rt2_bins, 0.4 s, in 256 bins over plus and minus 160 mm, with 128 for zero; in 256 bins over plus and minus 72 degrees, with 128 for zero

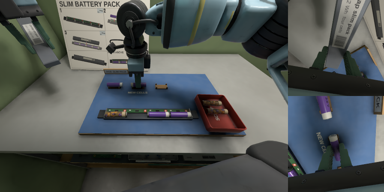R 539 -61 41, 1 -1 -100, 97 -23 1, 17. L 616 230 179, 0 -1 -100, 48 -88 1, 39. Base. Head -13 49. Camera 238 -17 303, 64 -14 -75, -22 -98 0

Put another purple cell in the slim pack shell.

0 116 131 153 128 128 168 234 128 128 128 128 128 128 195 128 128 128 128 128
